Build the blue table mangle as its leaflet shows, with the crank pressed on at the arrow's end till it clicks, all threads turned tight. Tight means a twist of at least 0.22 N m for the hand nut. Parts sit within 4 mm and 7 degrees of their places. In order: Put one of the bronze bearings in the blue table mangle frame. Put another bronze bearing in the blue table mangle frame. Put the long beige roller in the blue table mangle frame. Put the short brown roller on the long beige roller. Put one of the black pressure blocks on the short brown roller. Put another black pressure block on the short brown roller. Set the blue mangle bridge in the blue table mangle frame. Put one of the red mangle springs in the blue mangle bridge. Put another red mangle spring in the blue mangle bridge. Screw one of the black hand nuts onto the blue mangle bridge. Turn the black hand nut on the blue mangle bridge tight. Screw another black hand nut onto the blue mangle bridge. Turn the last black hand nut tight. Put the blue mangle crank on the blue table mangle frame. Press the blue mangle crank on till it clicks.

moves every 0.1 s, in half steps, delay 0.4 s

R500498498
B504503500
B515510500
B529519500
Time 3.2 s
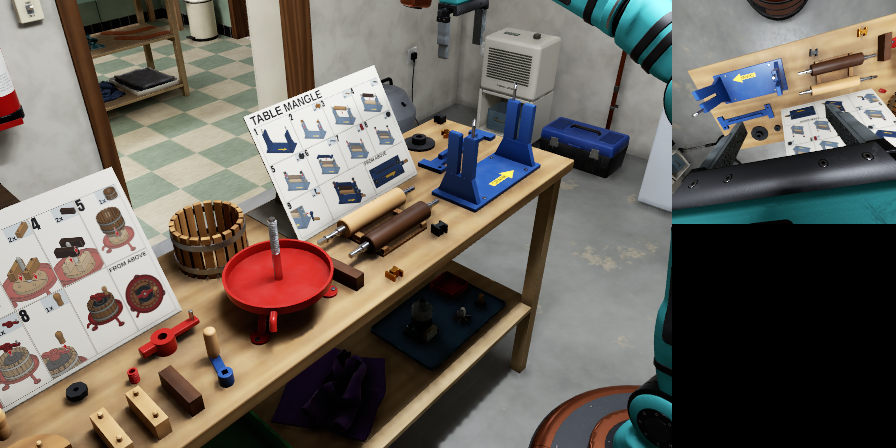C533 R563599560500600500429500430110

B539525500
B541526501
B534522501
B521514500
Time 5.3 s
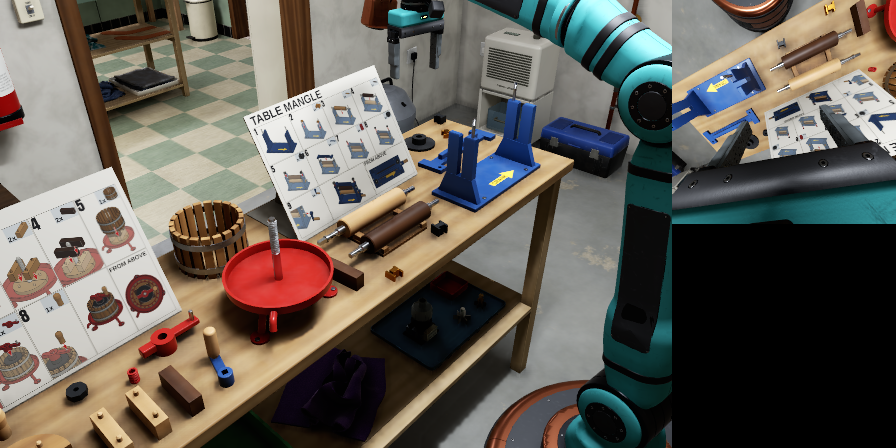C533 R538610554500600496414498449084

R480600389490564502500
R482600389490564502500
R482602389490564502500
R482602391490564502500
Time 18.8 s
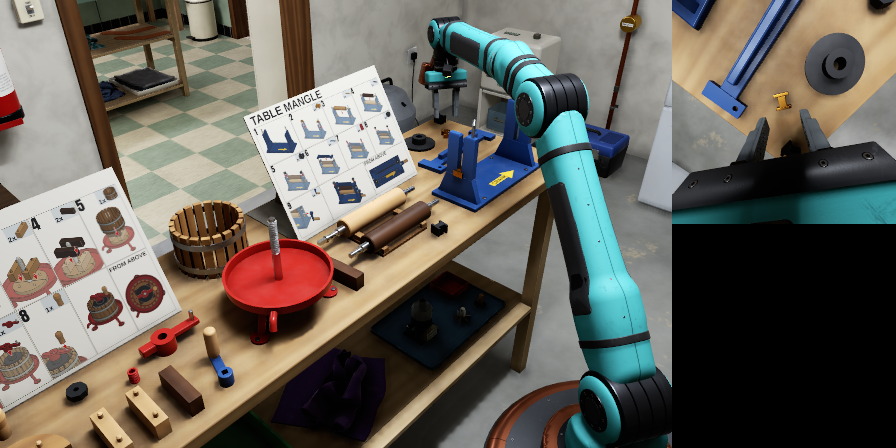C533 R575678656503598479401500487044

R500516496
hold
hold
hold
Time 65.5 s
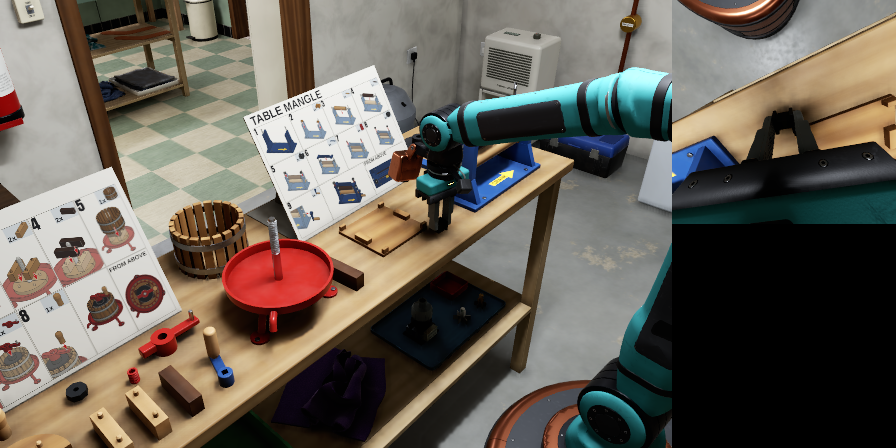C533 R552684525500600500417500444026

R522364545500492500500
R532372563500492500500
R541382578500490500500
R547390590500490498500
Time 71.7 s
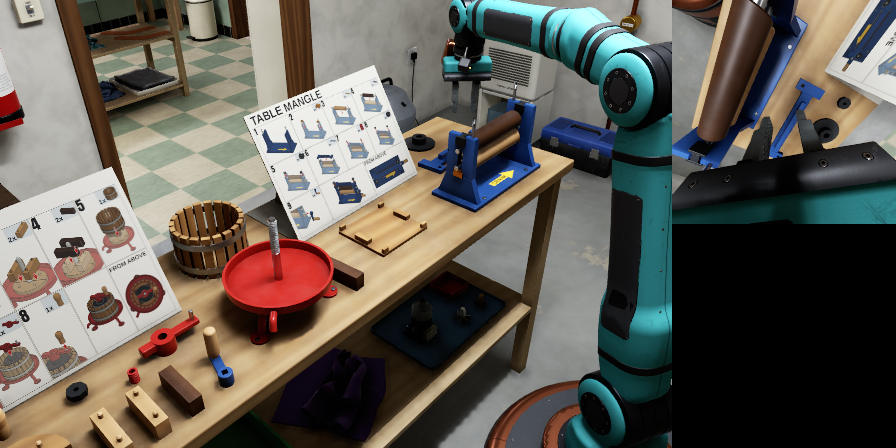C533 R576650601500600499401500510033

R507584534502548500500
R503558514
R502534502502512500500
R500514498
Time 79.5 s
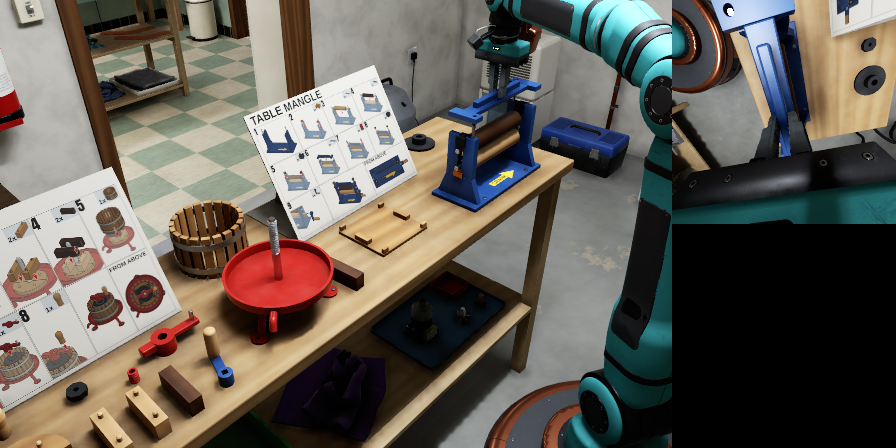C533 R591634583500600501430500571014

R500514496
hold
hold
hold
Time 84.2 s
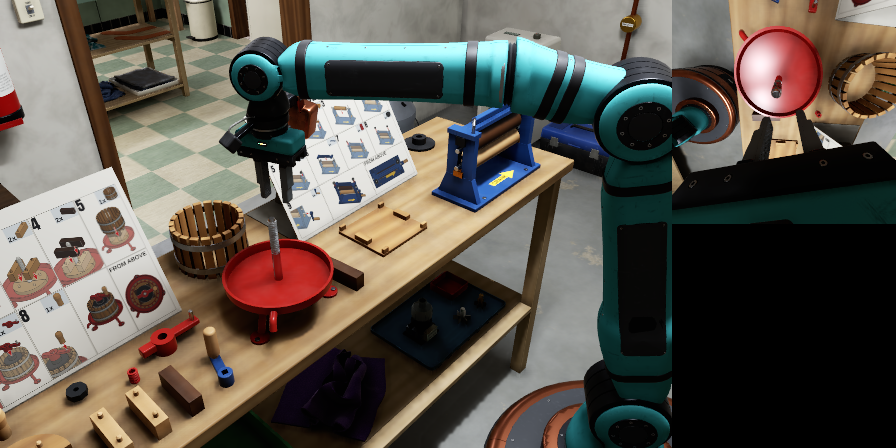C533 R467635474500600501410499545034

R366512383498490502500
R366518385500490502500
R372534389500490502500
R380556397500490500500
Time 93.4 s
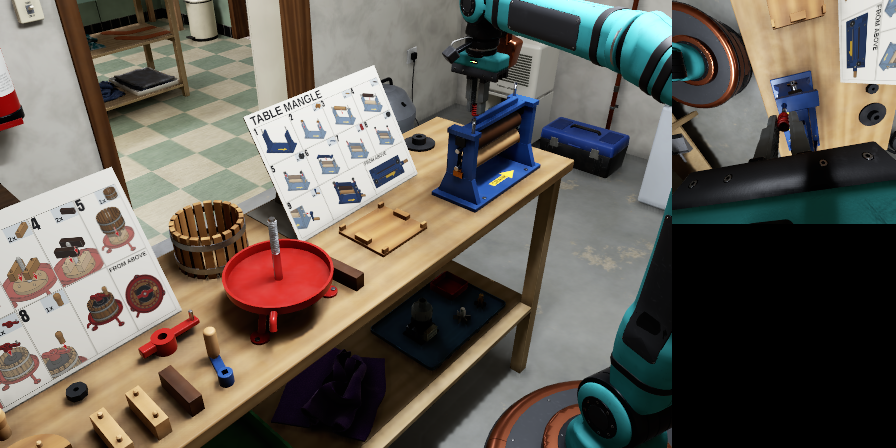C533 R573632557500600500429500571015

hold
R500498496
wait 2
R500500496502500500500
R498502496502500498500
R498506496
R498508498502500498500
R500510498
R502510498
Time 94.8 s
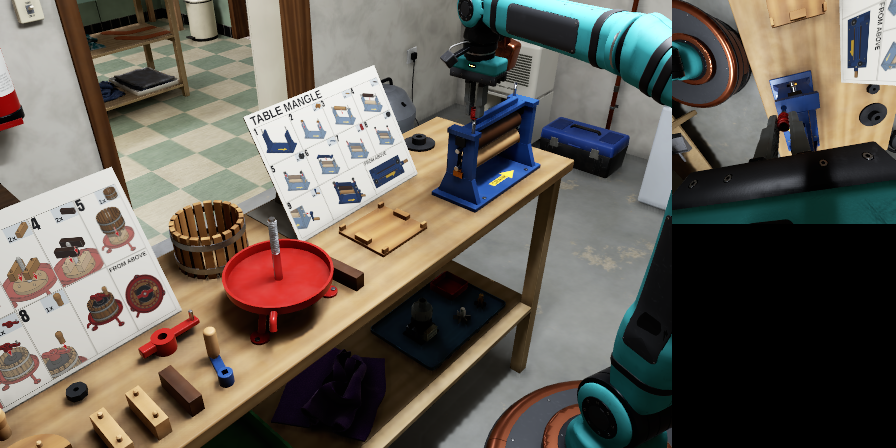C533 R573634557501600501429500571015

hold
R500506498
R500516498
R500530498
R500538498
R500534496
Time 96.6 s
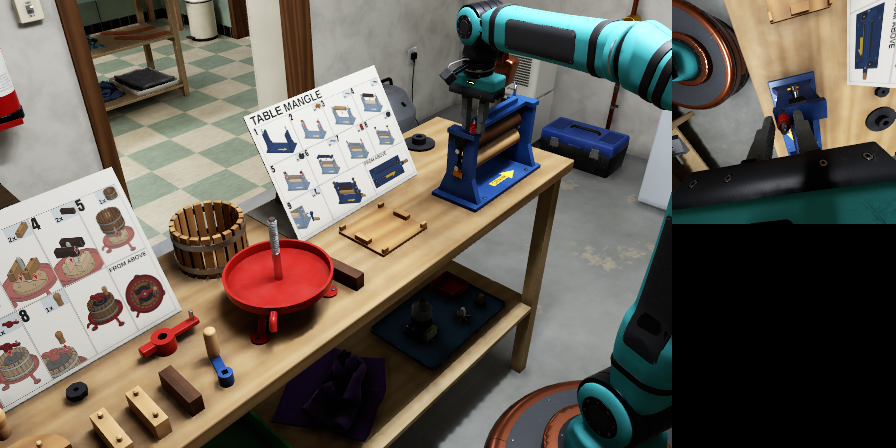C533 R573643557501600501429500571027

R487476485
R463472467502506498500
R438478446502508498507
R409502421504512496500
R387524406504512496500
R374542397504512496500
R366548399502512496500
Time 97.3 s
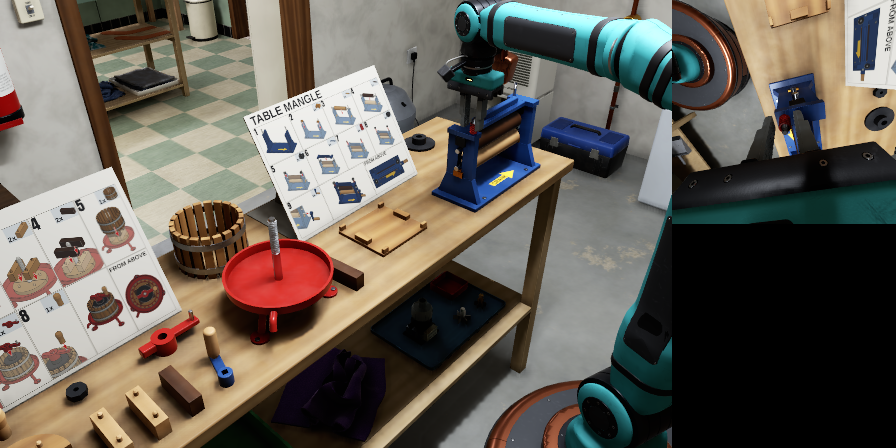C533 R571640555501600501430500572027

R359550407502514496500
R353550416502514496500
R347550428502514496500
R342550438502514496500
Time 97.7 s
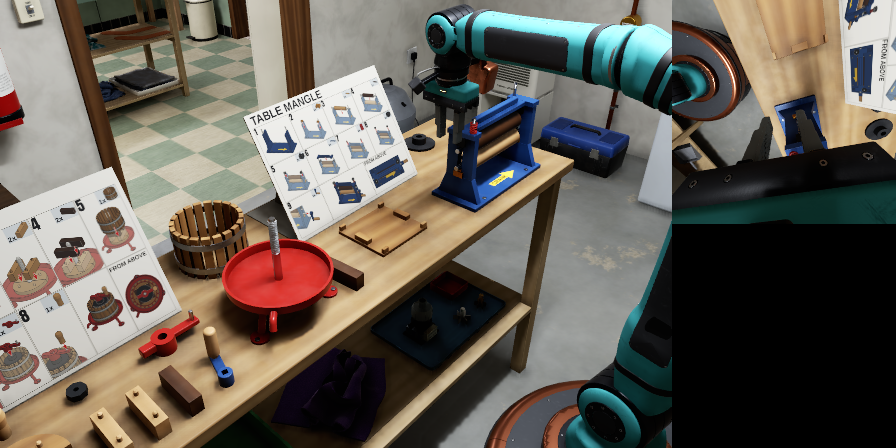C533 R554642541504600504435500576034

R338548448502514496500
R333546458502514496500
R331544468502514496500
R331544476502514498500
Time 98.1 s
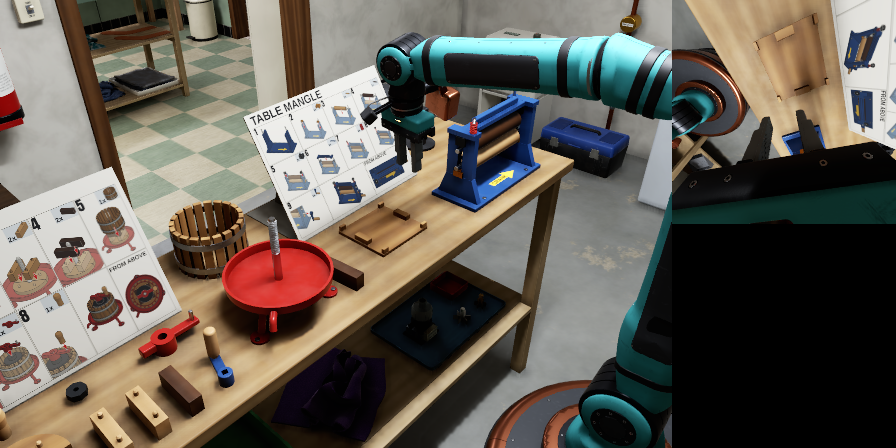C533 R531651527507600506441500581034

R329544480502514498500
R333544482502512498500
R342548484502512496500
R362554489502512496500
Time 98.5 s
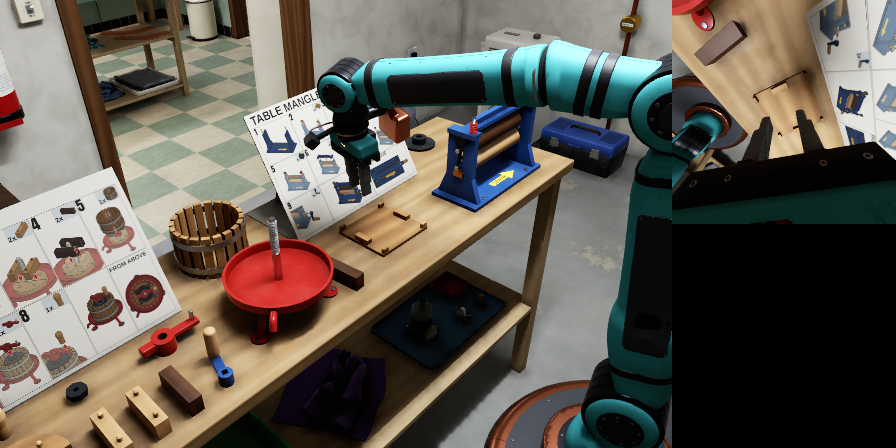C533 R505658519511599507448500585034

R398558492
R434554496500508500500
R468540499
R488524500
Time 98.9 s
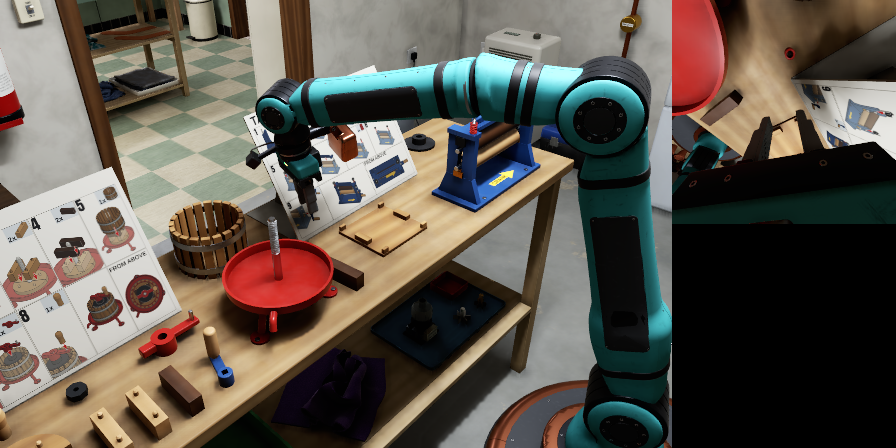C533 R478665516514599507454500589034

hold
hold
R502500500
hold
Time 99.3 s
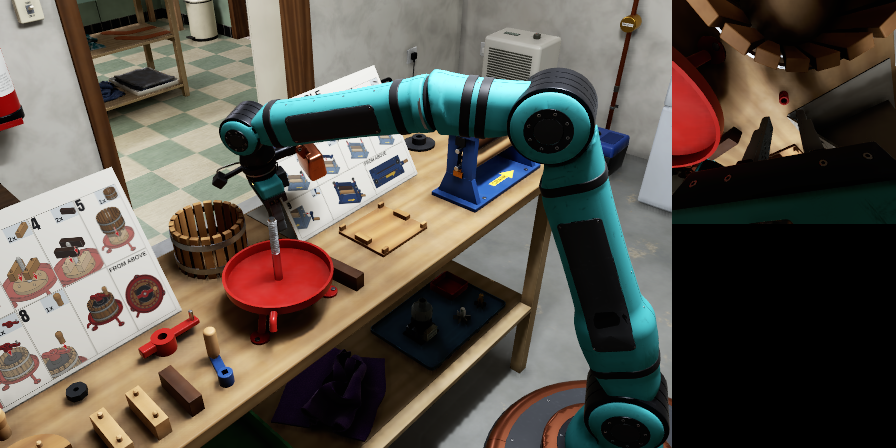C533 R464675515516598507458500591034

hold
hold
hold
hold
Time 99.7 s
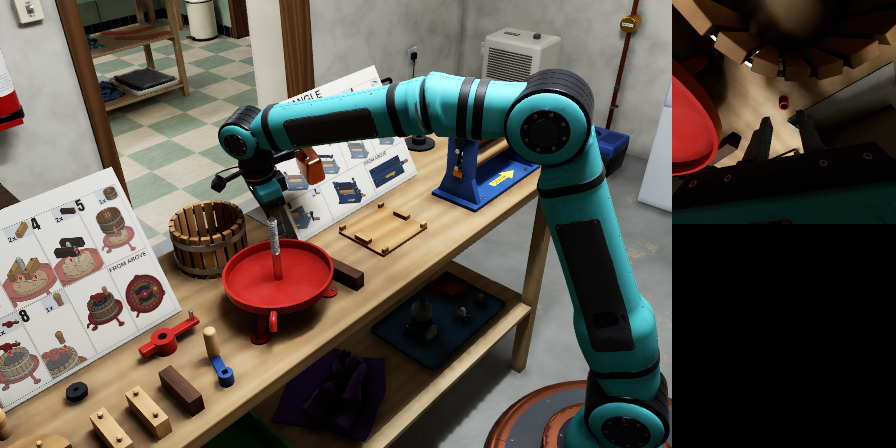C533 R463676515515599507459500591034

hold
R504496502
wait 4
R504514500
R504532500
R504556500
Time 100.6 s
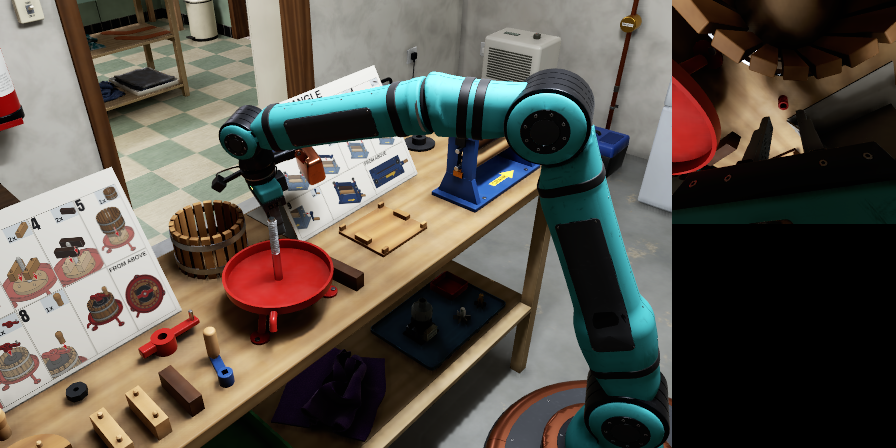C533 R463676515515599507459500591034

R504564500
R502556500502498500500
R504538500
hold
R504504500500500500500
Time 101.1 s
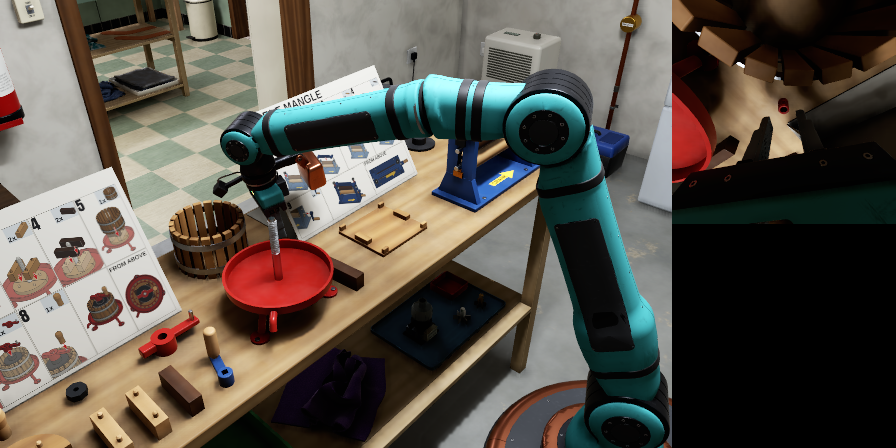C533 R463681515516599507459500591034

hold
hold
R502498500500500500466
hold
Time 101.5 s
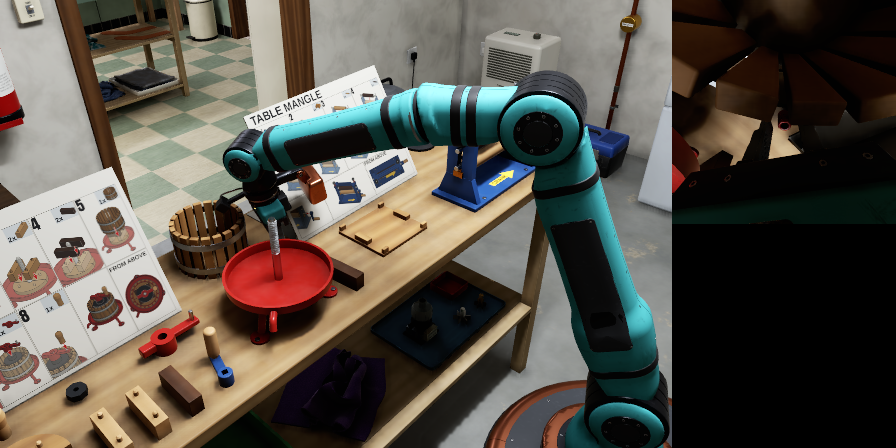C533 R463689515516598508458499591034

hold
R502496500
R504480500
R506452498
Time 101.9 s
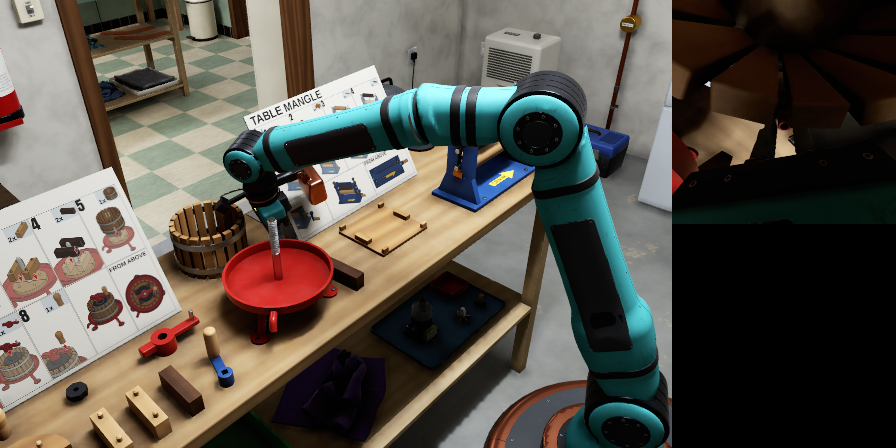C533 R463689515516598508458500591015

R518412495
R534374491500502500500
R558354496500504500500
R580352507500508500500
R603372530500510500500
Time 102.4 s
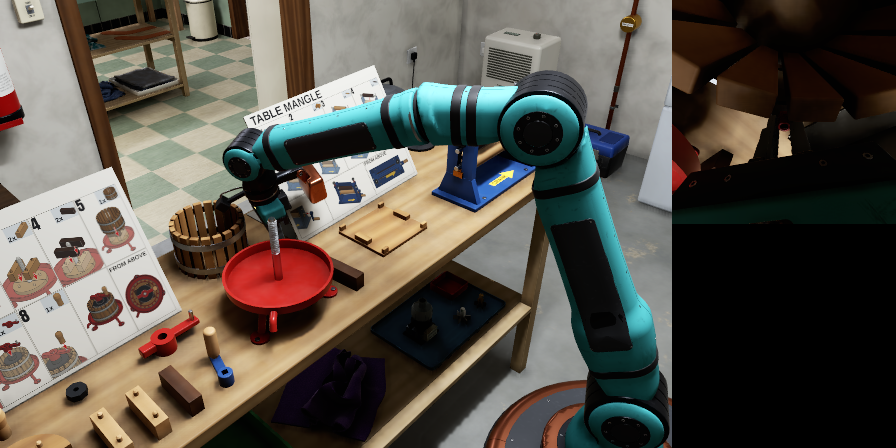C533 R464687515516598508458500591015

R622402555500512500500
R635430577500512500500
R643450591500512500500
R646460597500512498500
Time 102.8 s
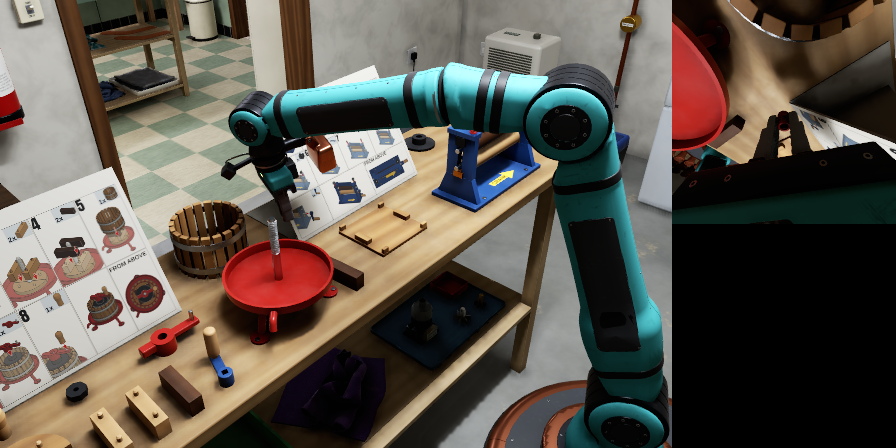C533 R471666515516598508460499592015

R648464600500512498500
R646466599500512498500
R646466599502512500500
R646466599502512500500
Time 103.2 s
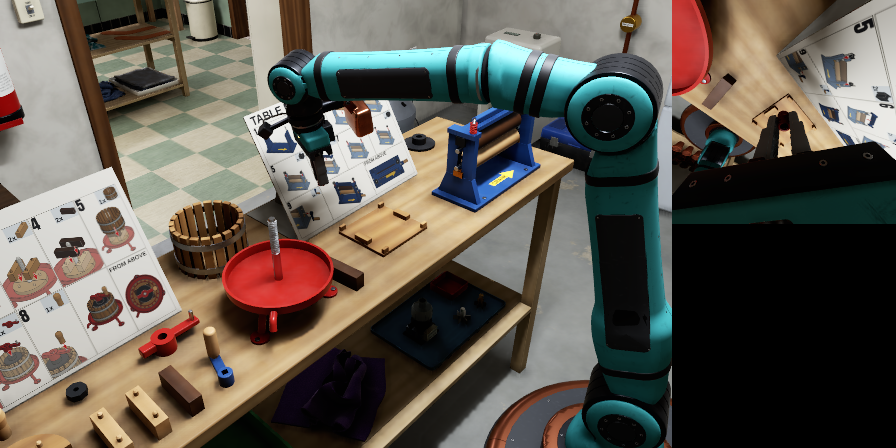C533 R491652525516599506466500594015

R646468599502512498500
R646468601502512498500
R646466601502512498500
R646466601502512498500
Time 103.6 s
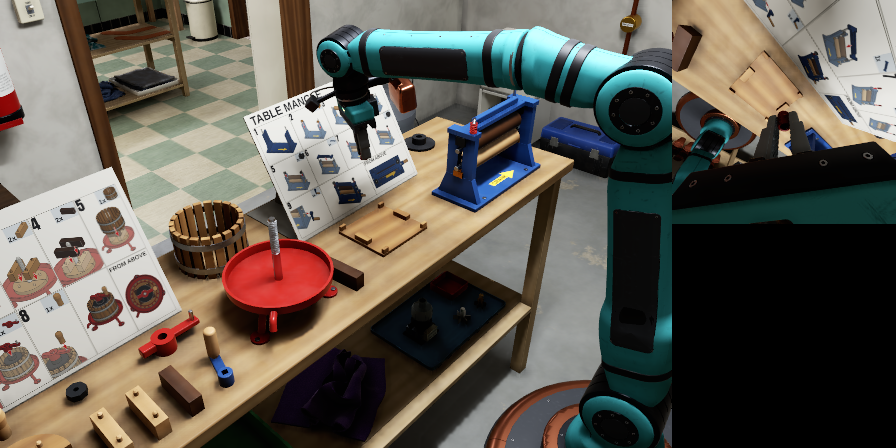C533 R514647542516599504472500596015

R646466599500512498500
R646468599500512498500
R646466601500512498500
R646468601502512498500
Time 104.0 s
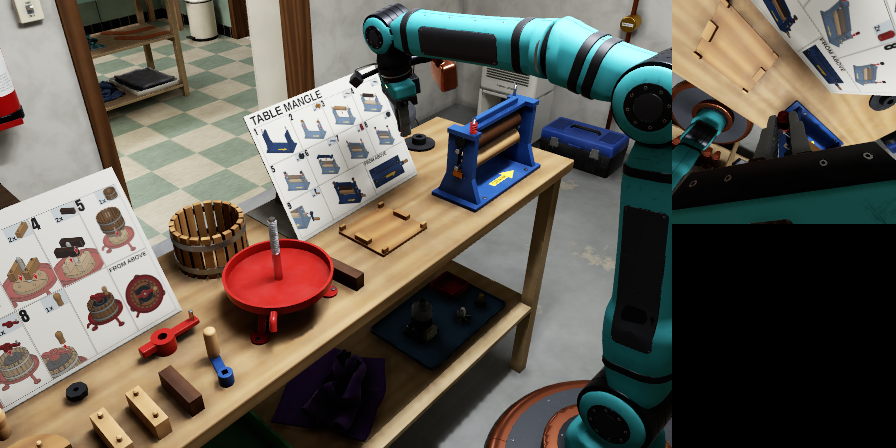C533 R537642558516599504479500598015

R646466601502512498500
R646466599502512498500
R646466599502512498500
R644468599502512498500
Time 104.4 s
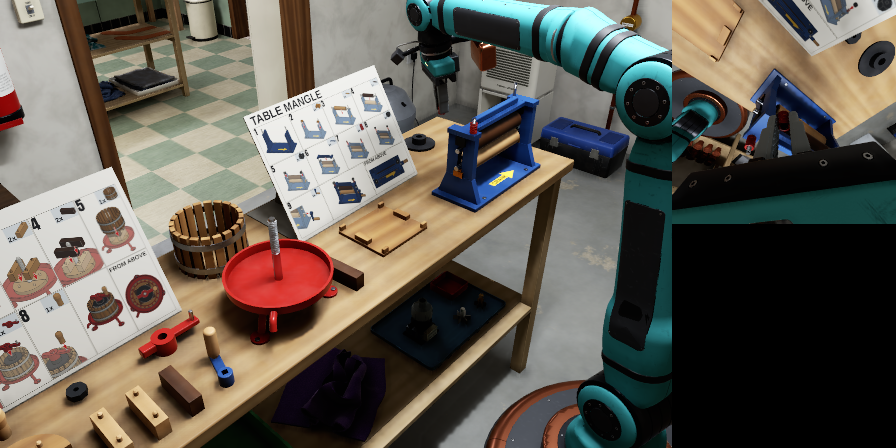C533 R561637575516599502486500599015

R644470599502512498500
R629482589500510498500
R601504570500508498500
R566520544500506498500
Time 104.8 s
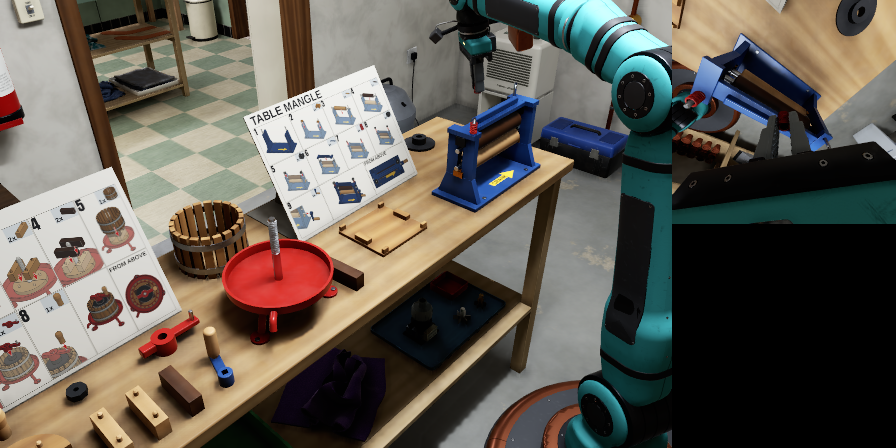C533 R584631591517599501492500600015

R533524521
R514518507
R502510500
hold
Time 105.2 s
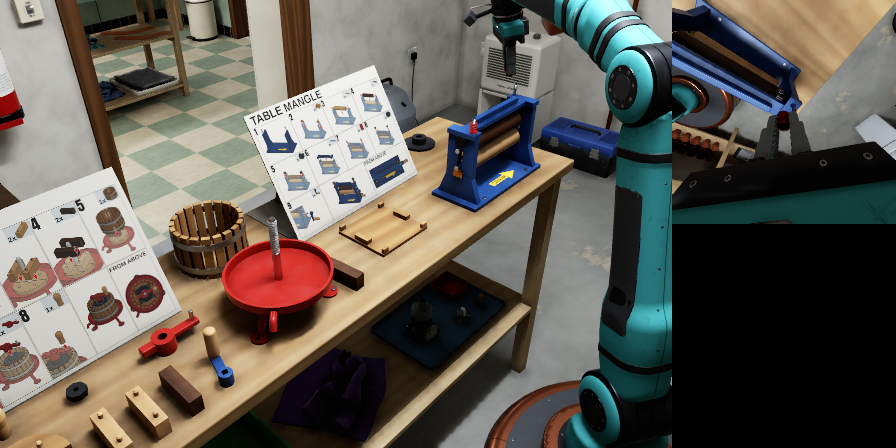C533 R605628607517599500498500600015

hold
hold
hold
hold
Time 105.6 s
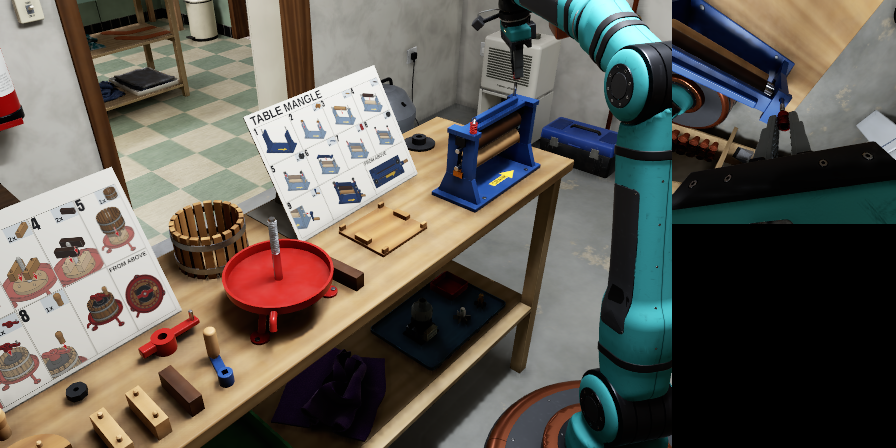C533 R609632610517598500500500600015

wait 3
R498496496
hold
hold
R498498496
R498500494
R498502494
R500506496
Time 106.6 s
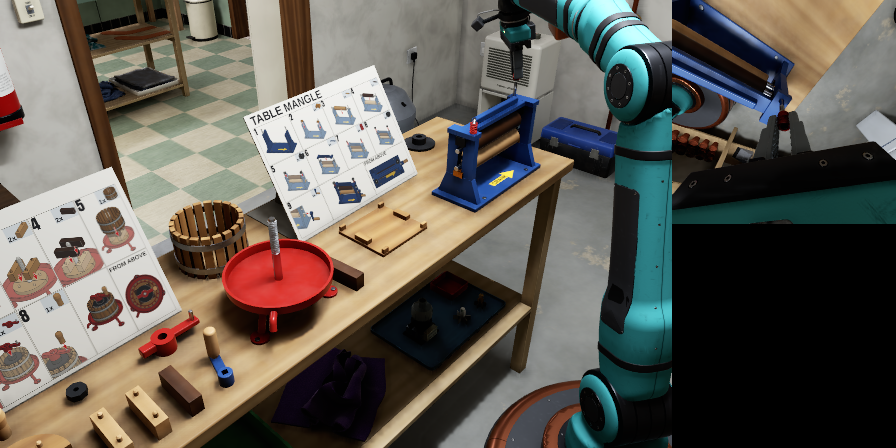C533 R609632610518598500500500600015

R500510496
R500510498
R500508496
hold
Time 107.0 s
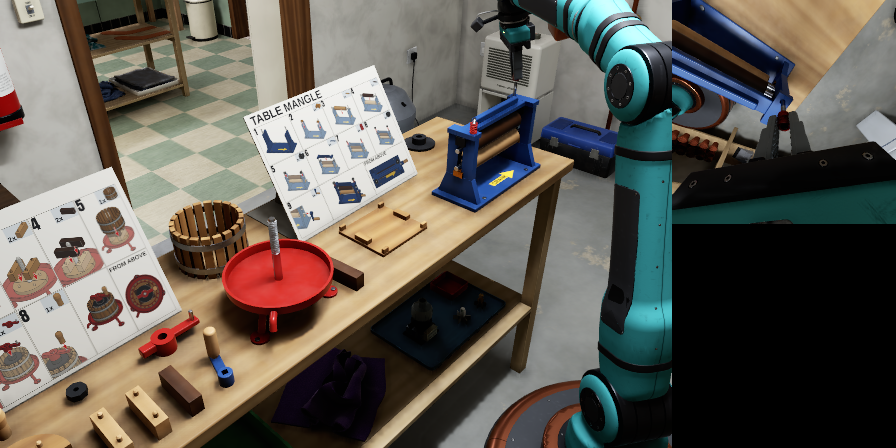C533 R609632609518598500500500600015

hold
hold
R500506498
R500516498
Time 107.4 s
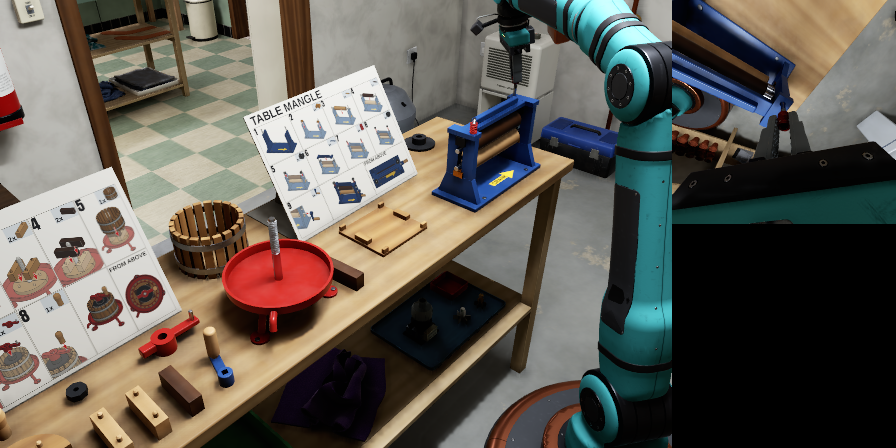C533 R609635609518598500500500600015

R500530498
R500538498
R500534496
R498522496
R498510496
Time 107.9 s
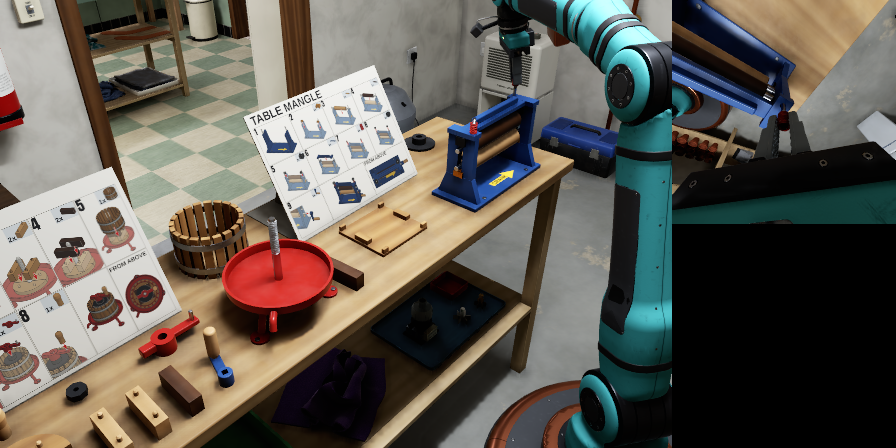C533 R609636609518598500500500600015

hold
hold
hold
R500498498500500500512
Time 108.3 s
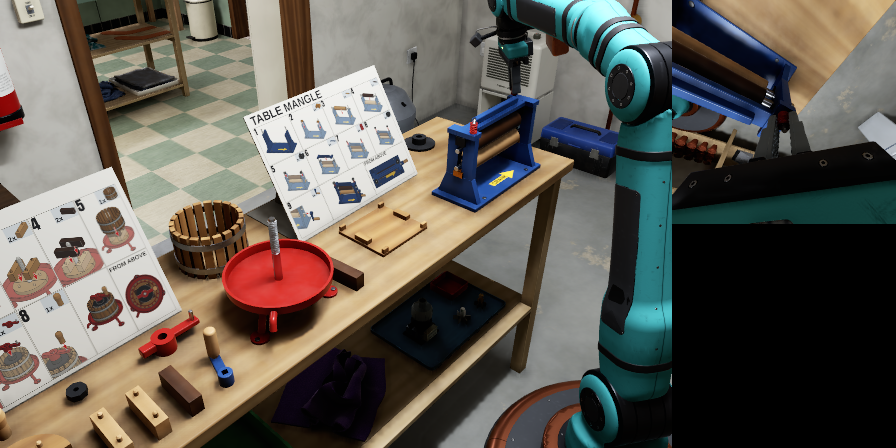C533 R609642609518598500500500600015

hold
hold
hold
R500496496
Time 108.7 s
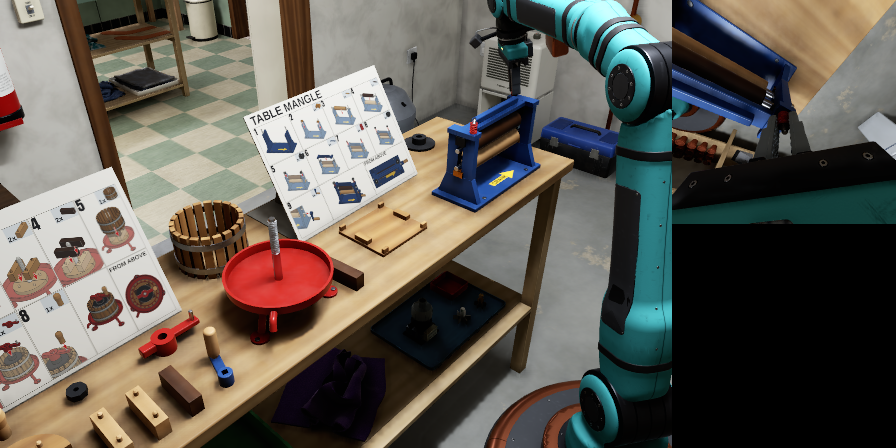C533 R609642609518598500500500600017

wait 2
R494482500502500502500
R482470501502500506500
R454460510499498514500
R421462519499496522521
R389478530499494528500
